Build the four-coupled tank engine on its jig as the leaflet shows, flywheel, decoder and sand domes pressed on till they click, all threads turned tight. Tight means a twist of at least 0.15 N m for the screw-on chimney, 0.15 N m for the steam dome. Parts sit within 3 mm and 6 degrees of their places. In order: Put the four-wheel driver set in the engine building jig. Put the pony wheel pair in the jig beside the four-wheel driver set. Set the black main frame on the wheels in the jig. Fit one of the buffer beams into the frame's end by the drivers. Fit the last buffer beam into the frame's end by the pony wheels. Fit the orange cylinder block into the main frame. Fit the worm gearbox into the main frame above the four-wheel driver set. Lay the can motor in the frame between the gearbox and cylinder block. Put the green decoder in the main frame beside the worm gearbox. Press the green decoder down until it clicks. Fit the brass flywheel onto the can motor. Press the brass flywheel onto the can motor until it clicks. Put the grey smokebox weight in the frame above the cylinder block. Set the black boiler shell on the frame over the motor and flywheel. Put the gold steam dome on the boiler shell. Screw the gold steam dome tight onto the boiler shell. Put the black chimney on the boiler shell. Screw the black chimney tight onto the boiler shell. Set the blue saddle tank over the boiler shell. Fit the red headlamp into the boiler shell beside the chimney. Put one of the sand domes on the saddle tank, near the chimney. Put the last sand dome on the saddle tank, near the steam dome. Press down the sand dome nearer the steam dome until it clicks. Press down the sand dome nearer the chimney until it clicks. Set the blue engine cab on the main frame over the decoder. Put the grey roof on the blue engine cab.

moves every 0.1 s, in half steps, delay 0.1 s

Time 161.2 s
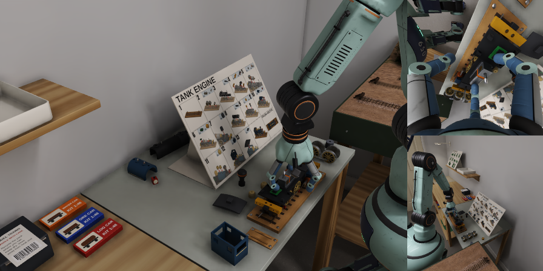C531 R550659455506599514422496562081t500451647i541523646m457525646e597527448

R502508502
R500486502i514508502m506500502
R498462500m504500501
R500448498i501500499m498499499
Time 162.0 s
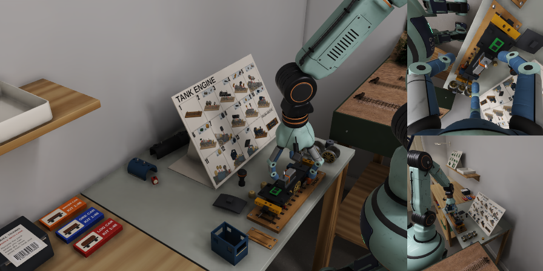C531 R550649455509599512422500562083t500451647i545526647m459524647e606525448

hold
hold
Rt500499500m499500500
Rt500491502i507504502m493504502
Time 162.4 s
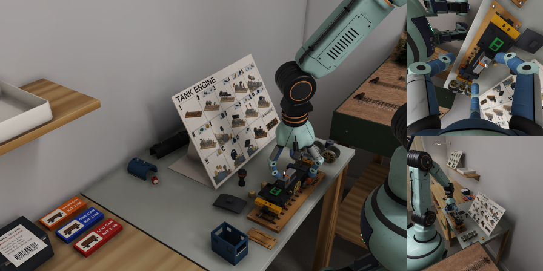C531 R551648455510599512422500562083t500451647i543525647m457525647e606525448

Rt500483503i517510502m483510502
Rt500473500i524514500m476514500
Rt500476498i521512498m479512498
Rt500484497
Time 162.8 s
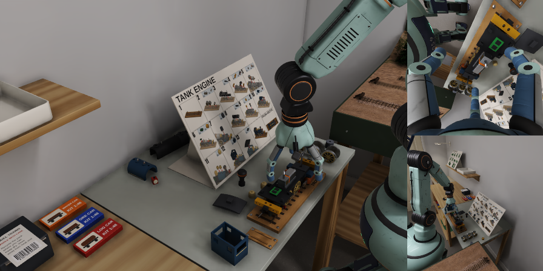C531 R551648455510599512422500562141t500421648i568539648m432539648e606525448

hold
hold
hold
Rt500490495i497498499m505497500
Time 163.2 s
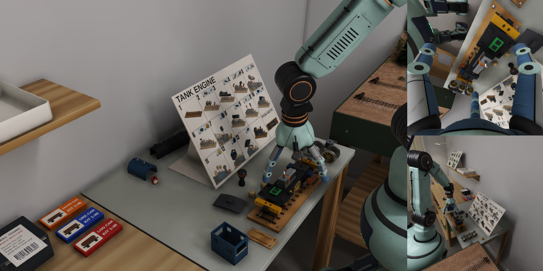C531 R551648455510599512422500562142t500417646i571541647m430541647e606525448

Rt500478486i484491504m519489505
Rt500474482i474486506m525485506
Ri474486504m525485503
Ri474485501m525486500
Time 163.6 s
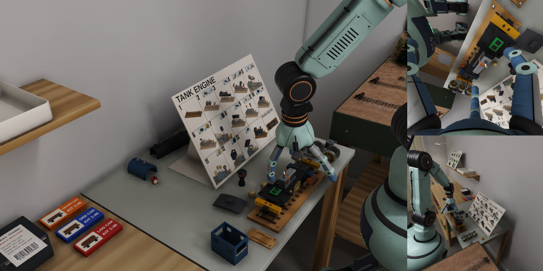C531 R551648455510599512422500562130t500391629i549528652m453527652e606525448

Ri481489498m519489498
Ri485491497m515491497
Ri489493496m511494496
Ri492495496
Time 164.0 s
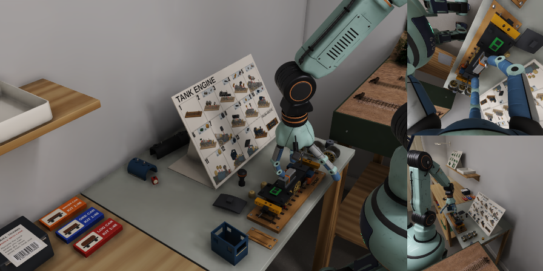C531 R551648455510599512422500562099t500389627i527516649m474515649e606525448

Rm503498498
Ri498499499
hold
R501500504500502500500
R507496523502510500500
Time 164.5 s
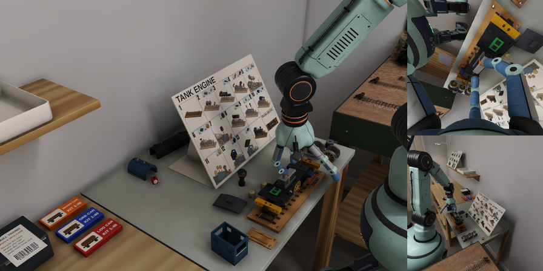C531 R551648456510599512422500563093t500389627i523513647m477513647e606525448

R515492547502520502500
R527494577503532505500
R533502602505542505500
R538514613507548505500
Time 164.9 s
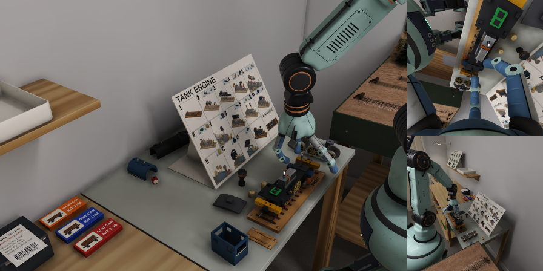C531 R556648471510599512438497578093t500389627i523513647m477513647e610525447

R539526617507550505500
R539534615507550505500
R538536613507552505500
R538536613509556505500
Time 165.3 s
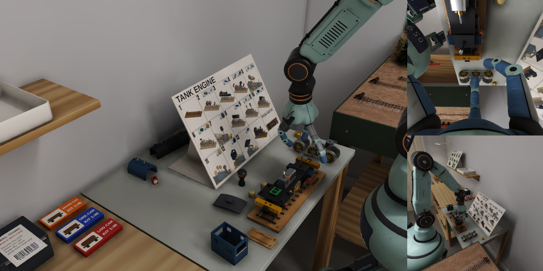C531 R565654497510599511473492596093t500389627i523513647m477513647e602527452

R537536615509558507500
R529534616509560507500
R520532620511562506500
R516532622511560506500
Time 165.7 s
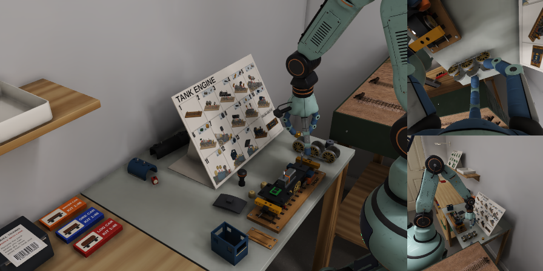C531 R571661522510599512518486597093t500389627i523513647m477513647e593532467

R512534619509558507500
R509540600507554507500
R507544578507548505500
R503540545508532503500
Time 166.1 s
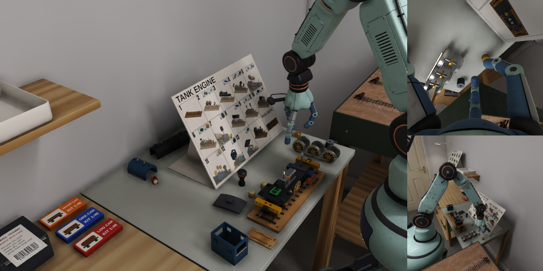C531 R574670544511599512555484582093t500389627i523513647m477513647e588541485

R501534520506516503500
R499520506502506500500
hold
hold
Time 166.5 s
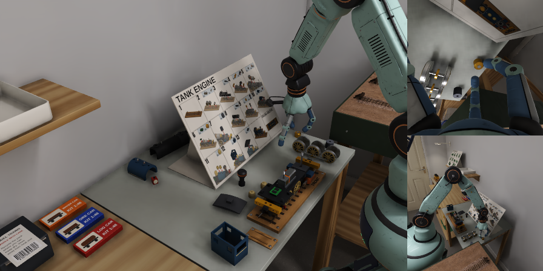C531 R574674547511598513562483577093t500389627i523513647m477513647e586544489

hold
Rt500501501
Rt500501500
Rt500500499
Rt500494495
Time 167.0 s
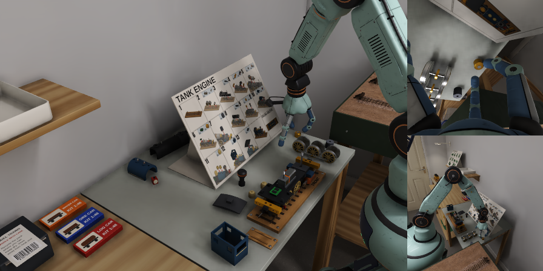C531 R574674547511598513561483577090t500394631i523513647m477513647e586544489

Rt500494496
Rt500494496
Rt500495496
Rt500497497
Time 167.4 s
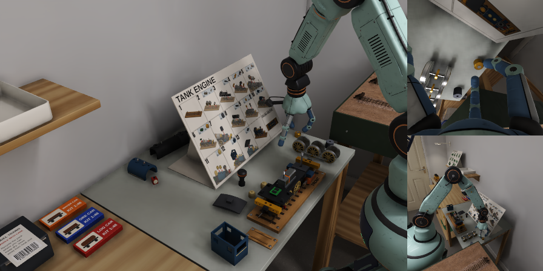C531 R574674547511598513561483577094t500387627i523513647m477513647e586544489

Rt500499499
hold
hold
R504512503500500502500t500498498
R506524503
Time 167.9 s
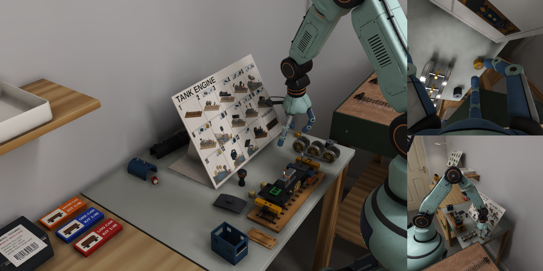C531 R574675547511598513561483577096t500385625i523513647m477513647e586544489

R504528503t500498498
R500524500
R500512500
R500504498
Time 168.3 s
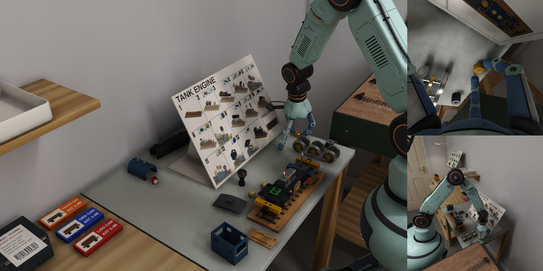C531 R575680547510599513561483577097t500383623i523513647m477513647e585547492

hold
R500500500
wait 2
Ri498499501m502499501
Rt500499499
hold
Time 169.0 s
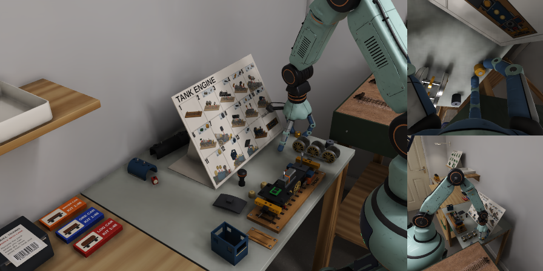C531 R575680547510599513561483577096t500383622i522512648m478512648e585547492

Ri497498500m503498500
Rt500500501i497498500m504498500
Ri496498499m504498499
Ri496498499m504498499
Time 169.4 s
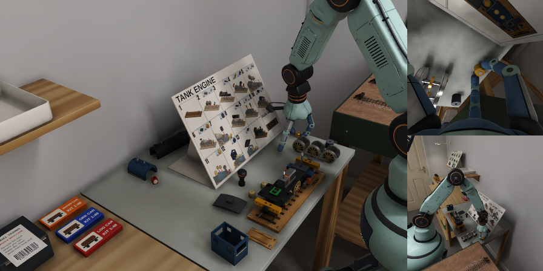C531 R575680547510599513561483577090t500384624i519511648m481511648e585547492

Rt500500501i496498499m504498499
Rt500502502i496498499m504498499
Rt500502501i496498499m505498498
Rt500498498i495499499m506498498
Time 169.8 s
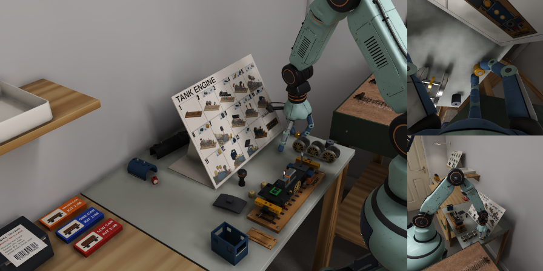C531 R575680547510599513561483577086t500386625i517509647m483509647e585547492

Rt500499500m506499498
R500496500500500502500t500500501i494499498m507500498
R500478498495500505500t500499499i493500498
R500458490486500510500
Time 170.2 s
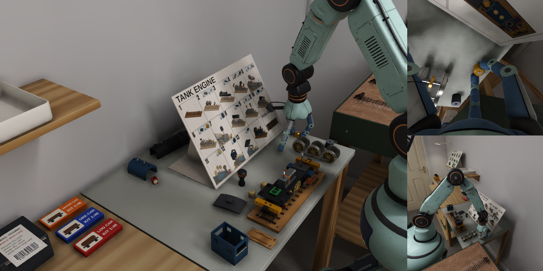C531 R575677547508599511562487577086t500385624i517509648m484509647e586545491

R497436465470500522500
R493424440456500534500
R484428417449500541500
R480438404447500541500
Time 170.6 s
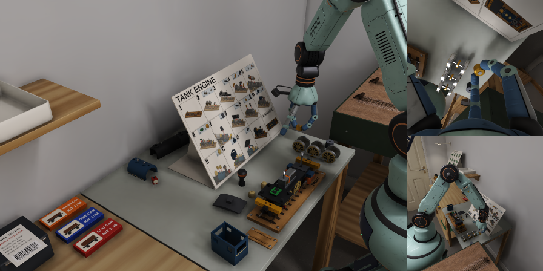C531 R573664534487598484561521577087t500383623i517510648m484509647e594539486

R477446397450500539500
R478450392450502539500
R480454390450502537500
R478458390450500537500
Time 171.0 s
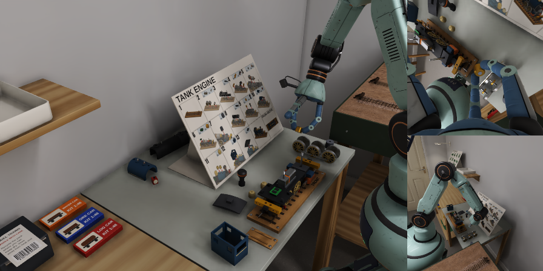C531 R566651507458575449547566559088t500383623i517510648m484509647e598536484

R476464389450500539500
R478472388447500541500
R479486396447500541500
R481502412450500537500
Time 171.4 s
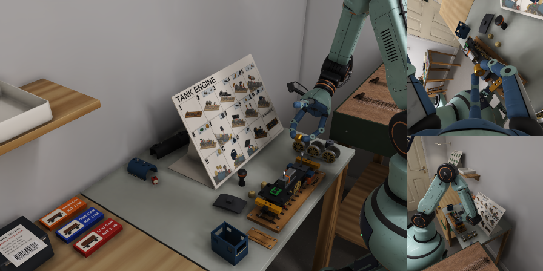C531 R561645486442542430526591533088t500383623i517510648m484509647e597541491

R489520442461498529500
R495536467473498518500
R498554486486500510500
R499566494
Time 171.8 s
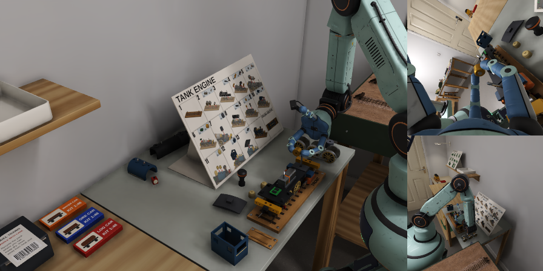C531 R559652477438517423510599514088t500383623i517510648m484509647e592556508

R500558498498500500500
R500542500
R500522500
hold
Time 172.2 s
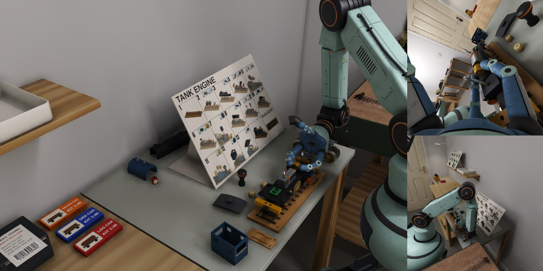C531 R559662477438516423510599512088t500383623i517510648m484509647e589566514

R500500500502500498500
hold
hold
R500500498500500502500
